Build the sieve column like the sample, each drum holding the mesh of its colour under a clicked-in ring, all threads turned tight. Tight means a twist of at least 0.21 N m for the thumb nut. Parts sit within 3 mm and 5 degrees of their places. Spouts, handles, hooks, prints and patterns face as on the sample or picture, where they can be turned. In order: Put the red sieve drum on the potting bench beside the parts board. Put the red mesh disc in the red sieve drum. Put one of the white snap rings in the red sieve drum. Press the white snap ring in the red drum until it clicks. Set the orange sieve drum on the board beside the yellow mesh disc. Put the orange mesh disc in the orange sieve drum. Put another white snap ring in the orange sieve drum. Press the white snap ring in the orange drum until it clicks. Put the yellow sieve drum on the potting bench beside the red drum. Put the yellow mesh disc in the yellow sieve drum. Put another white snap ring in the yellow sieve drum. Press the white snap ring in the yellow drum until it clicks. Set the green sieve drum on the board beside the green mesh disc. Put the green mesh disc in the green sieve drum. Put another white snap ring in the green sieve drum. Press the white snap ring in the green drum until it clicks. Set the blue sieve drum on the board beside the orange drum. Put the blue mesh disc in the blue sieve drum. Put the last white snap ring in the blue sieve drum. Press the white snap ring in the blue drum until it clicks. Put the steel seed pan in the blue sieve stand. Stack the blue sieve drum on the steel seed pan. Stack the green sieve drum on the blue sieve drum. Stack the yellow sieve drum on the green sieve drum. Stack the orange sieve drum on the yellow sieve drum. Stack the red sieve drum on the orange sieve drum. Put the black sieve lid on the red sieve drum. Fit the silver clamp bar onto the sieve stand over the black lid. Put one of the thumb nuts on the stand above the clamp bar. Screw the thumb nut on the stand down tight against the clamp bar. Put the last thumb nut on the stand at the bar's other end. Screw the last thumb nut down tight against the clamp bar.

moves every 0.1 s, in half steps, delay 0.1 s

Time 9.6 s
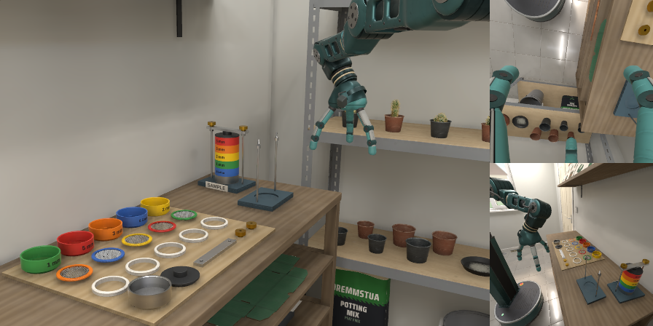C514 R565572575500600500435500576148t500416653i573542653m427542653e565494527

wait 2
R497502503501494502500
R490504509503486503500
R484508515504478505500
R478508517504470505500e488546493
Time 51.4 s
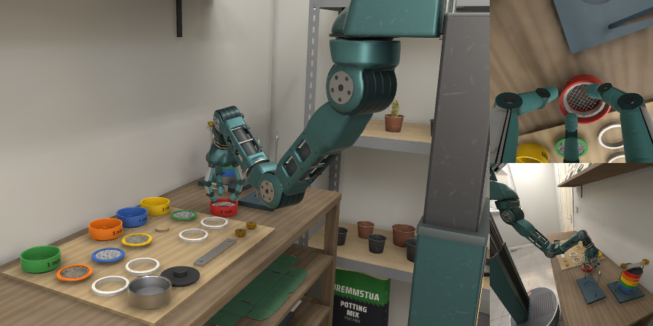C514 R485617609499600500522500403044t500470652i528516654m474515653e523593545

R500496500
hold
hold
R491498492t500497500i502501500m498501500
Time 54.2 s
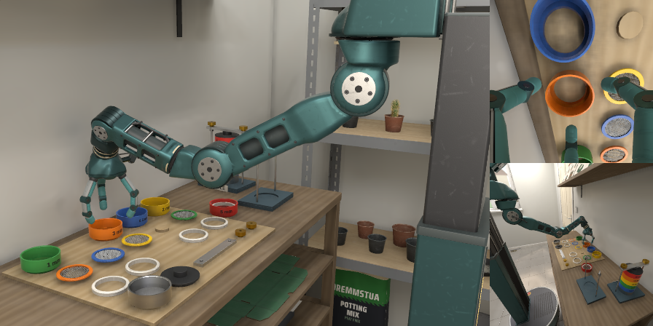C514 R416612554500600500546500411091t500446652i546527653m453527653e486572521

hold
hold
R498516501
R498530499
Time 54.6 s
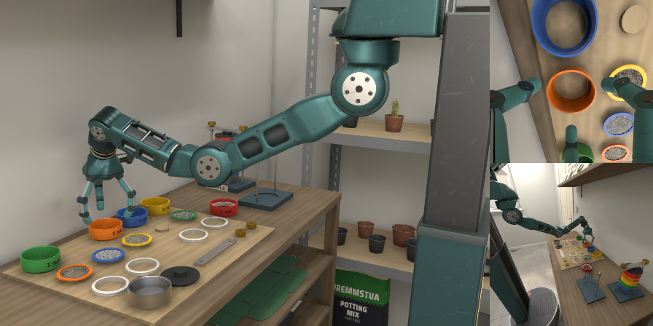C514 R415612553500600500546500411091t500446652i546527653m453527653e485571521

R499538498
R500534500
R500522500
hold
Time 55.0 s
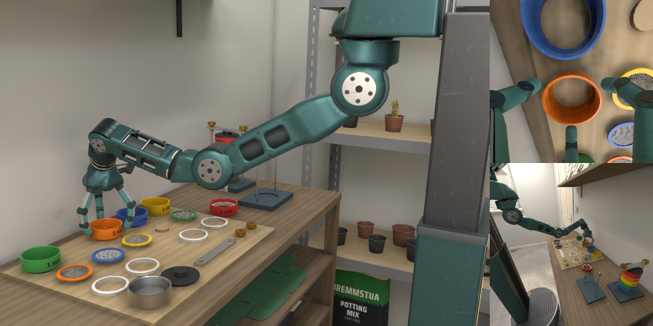C514 R415620553500600499546500411091t500446652i546527653m453527653e486573520

hold
hold
Rt500506500i495497500m504498500
Rt500511500i491495500m509495500
Rt500512500i490494500m510494500
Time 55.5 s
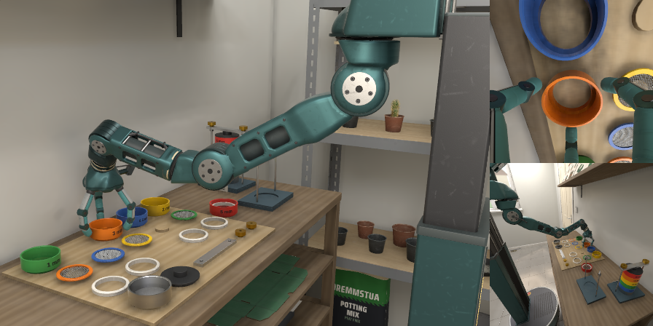C514 R415620553500600500546500411087t500449652i544526653m455526653e486573520

Rt500510500i490495500m510494500
Rt500502499i496498499m504498499
Rt500507498i489494497m510494497
Rt500513497i483490495m517490495
hold
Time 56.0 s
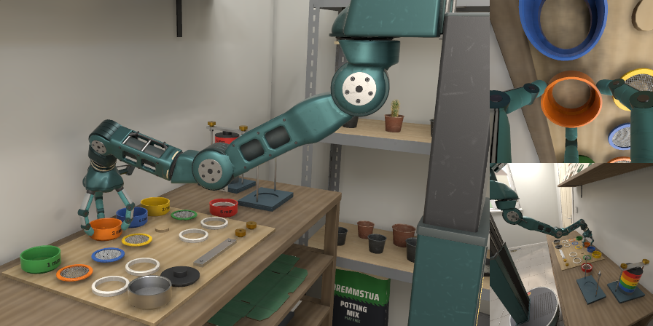C514 R415620553500600500546500411076t500455652i540523653m459524652e486573520

R502492499i483490496
R506478498502498499500
R518470490502496499500
R538470480500492500500
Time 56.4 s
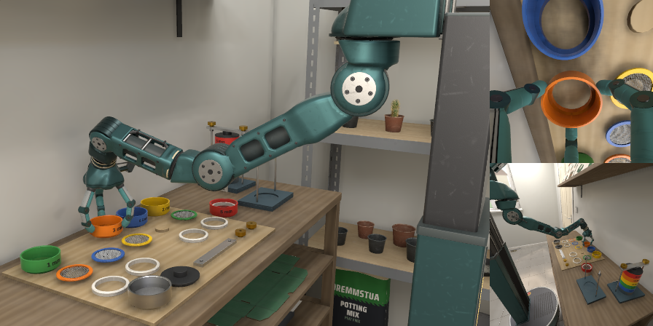C514 R415617553500600500547500412075t500455652i540523652m459523652e486573520

R560476469500488500500
R576484460500482500500
R587494455499476498500
R592500453499474498500
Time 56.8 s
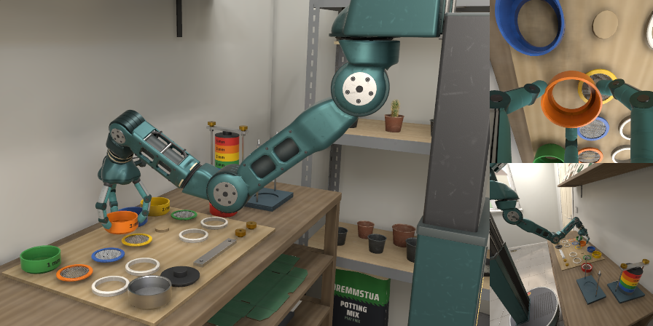C514 R428613546499600501556501417075t500455652i540523652m459523652e494584517

R592502451499474498500
R590504452499474498500
R585508455499476498500
R576510460498482499500
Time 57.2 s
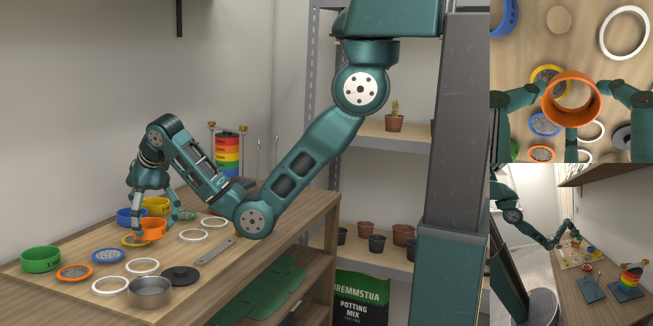C514 R447613536499600501570501429075t500455652i540523652m459523652e507597512

R558514470498490499500
R535524483
R515528493499498498500
R503526497
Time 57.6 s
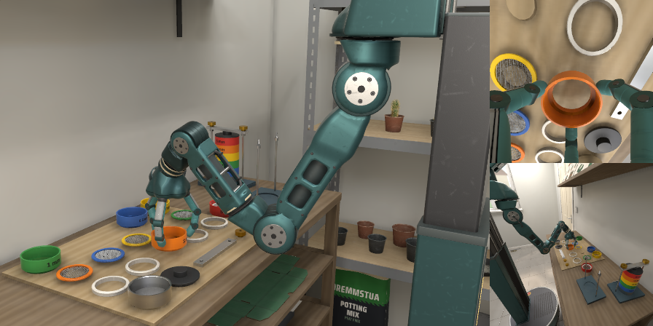C514 R458617530499600500575501434075t500455652i540523652m459523652e518604509

R500518500499500498500
R500510500
hold
hold
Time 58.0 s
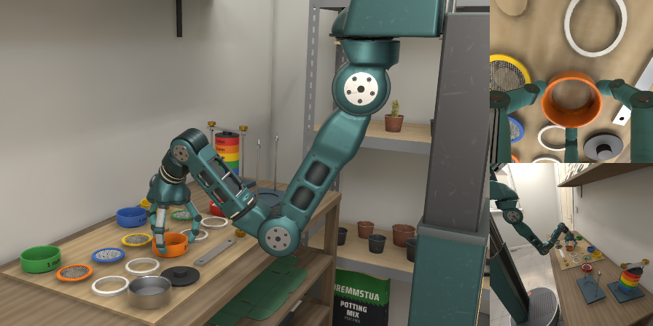C514 R458620530500600500575500434075t500455652i540523652m459523652e520605508

Rt500506499i491495499m509495499
Rt500501500i500500501m500500501
Rt500499500i501500500m499500500
Rt500498500i501501500m499501500
Rt500498500i501501500m499501500
Rt500497500i502501500m498501500
Rt500493500i506503500m494503500
Rm495503500
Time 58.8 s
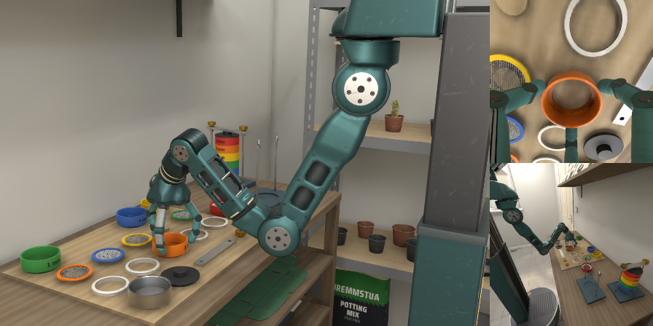C514 R458620530500600500575500434082t500451652i542524653m457525653e520605508

Ri504502500m497502500
hold
R498490499
R495476497
R484466488500504500500
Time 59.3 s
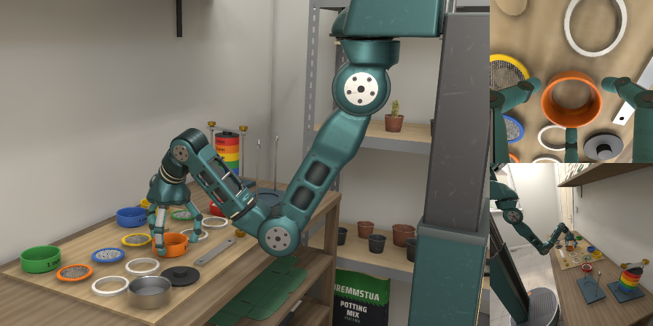C514 R458619530500600500575500434092t500446652i547527653m453527653e520605508

R465464473500508500500
R441472457500514500500
R425486445500520500500
R416498438500524500500
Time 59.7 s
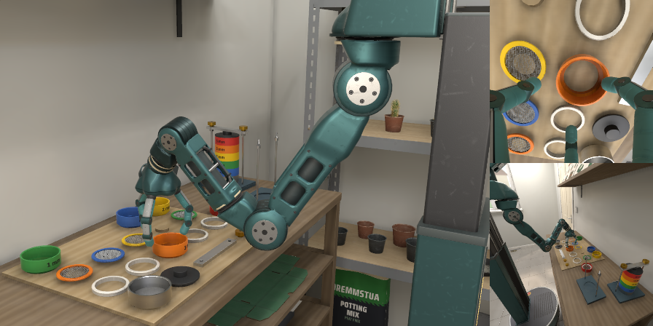C514 R451613525500600500571500430092t500446652i547527653m453527653e511600507

R414504436500526500500
R412508437501528502500
R412512437501528502500
R416516438501524502500
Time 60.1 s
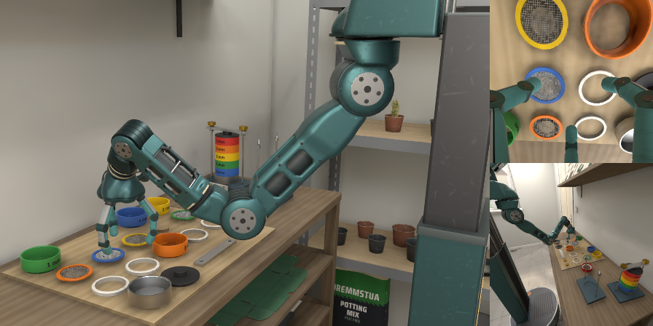C514 R433613512500600500557500418092t500446652i547527653m453527653e498591499

R422516442500520500500
R435514453500514500500
R452510465499508502500
R471508480
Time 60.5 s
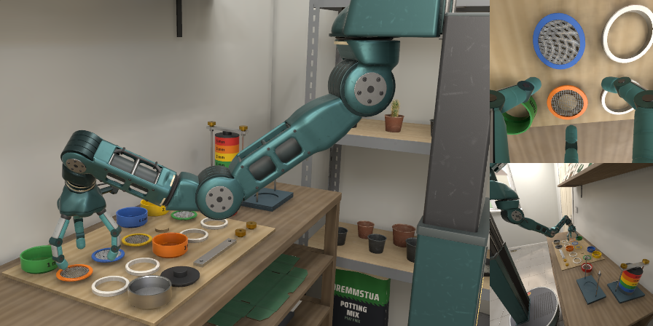C514 R416616500501600500544500410092t500446652i547527653m453527653e487577492

hold
hold
R502500499500500500500
hold
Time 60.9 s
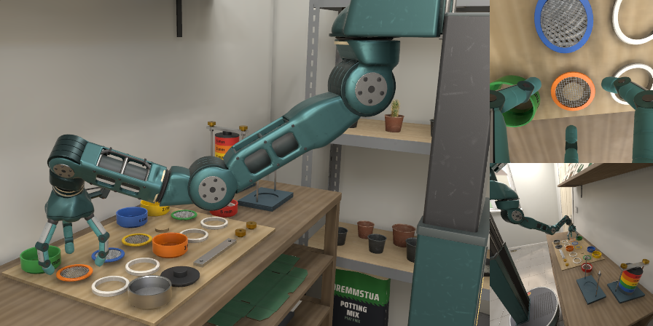C514 R413617498500600500543500410092t500446652i547527653m453527653e484574491

R500500500
R501506502500498500500t500501500i499500500m501500500
R502520501500492500500t500505500i494497499m506497499
R504530499500490500500t500502501i499499500m502499500
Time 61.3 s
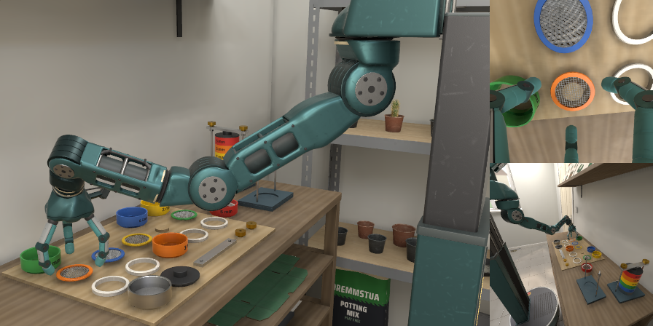C514 R413618498500600500543500410092t500446652i547527653m453527653e484574491

R502532499t500504500i496498500m504498500
R502524499t500501500i501500500m500500501
R500512500t500500499m501500500
R500504500t500499500
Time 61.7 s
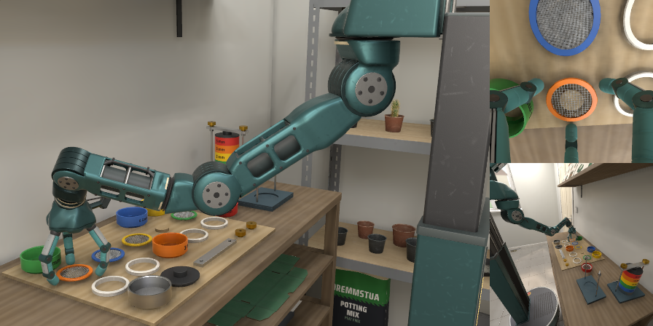C514 R413623498500600500547500412084t500450653i543525653m457525653e486577491

hold
hold
Rt500506500i495497500m505497500
Rt500512500i490494500m510494500
Rt500512500i490494500m510494500
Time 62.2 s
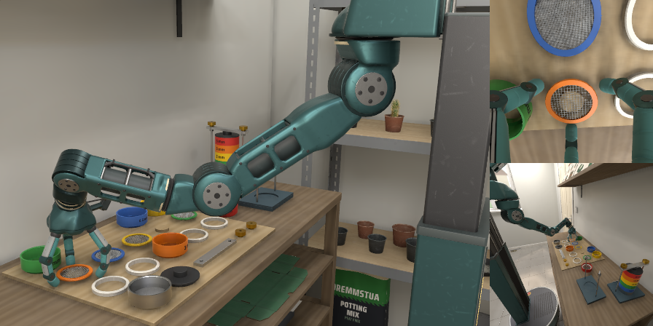C514 R413624498500600500547500412081t500452652i543525652m458524653e486577491

Rt500512500i490494500m510494500
Rt500501500i498499500m502499500
Rt500505498i492496498m508495498
Rt500509497i487492496m514492496
Rt500512497i485491496m515491496
R503494503m515492496
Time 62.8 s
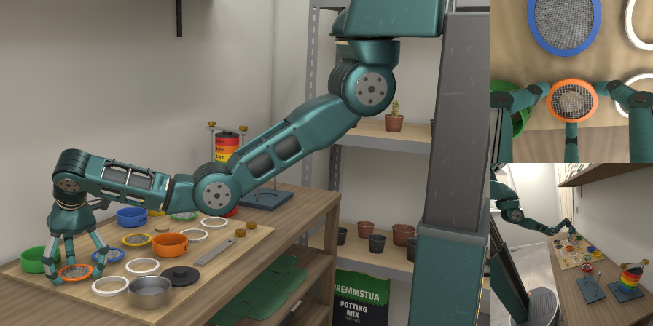C514 R413624498500600500547500412067t500459652i537521653m464521653e486577491

R509480508500498500500
R522470518500496500500
R543466531500492500500
R561466544500486500500
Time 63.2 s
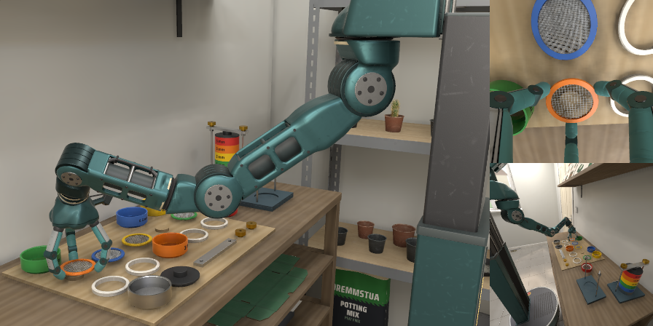C514 R415621499500600500548500412067t500460652i537521652m464521653e488579492

R575468555500482500500
R581474559499478498500
R582480563499476498500
R582486563501476498500
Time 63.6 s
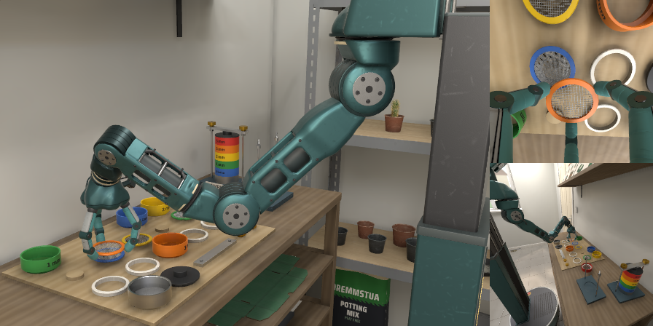C514 R430614510499600500559500419067t500460652i537521652m464521653e497590498

R584492562502476499500
R581496559500480500500
R576498556499482498500
R563498548499488498500
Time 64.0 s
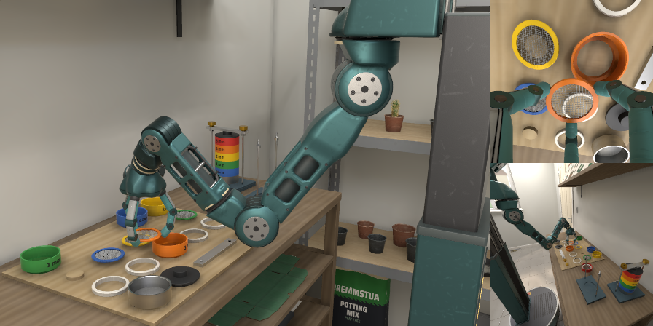C514 R447612522499600500571501430067t500460652i537521652m464521653e509599505

R546500534500494500500
R527502521500498500500
hold
R502500501501500498500
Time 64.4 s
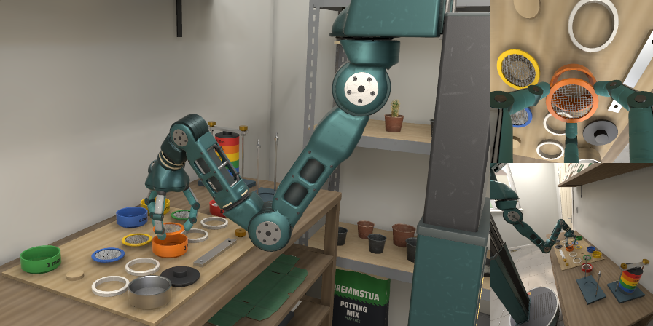C514 R458612530499600500576501434067t500460652i537521652m464521653e516603509

hold
hold
R498508499
R498516499
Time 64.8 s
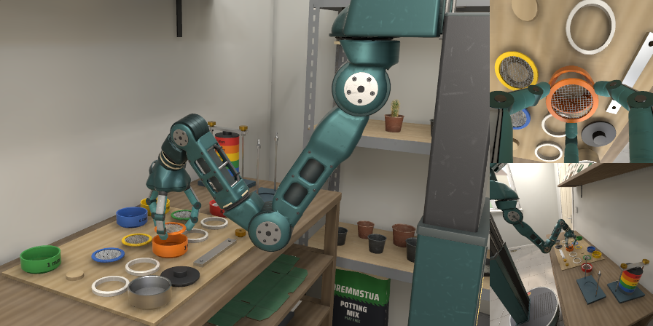C514 R458612530500600500576500434067t500460652i537521652m464521653e516603509

R499520498
R499518498
hold
R500504500
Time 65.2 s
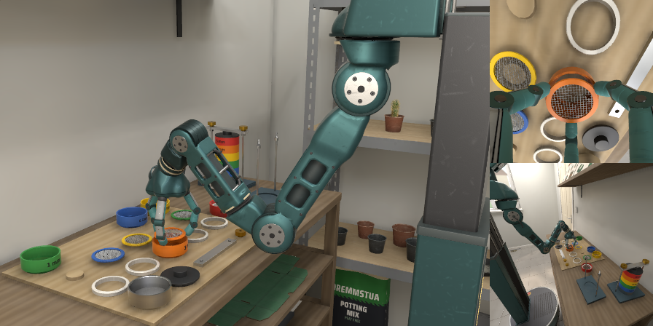C514 R458616530500600500576500434067t500460652i537521652m464521653e518604508

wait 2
Rt500508498i489494497m512494497
Rt500503499i496498499m504498499
Rt500499500i501500500m499500500
Rt500499500i501501500m499501500
Rt500498500i501501500m499501500
Rt500498500i502501500m498501500
Rt500494500i505503500m495503500
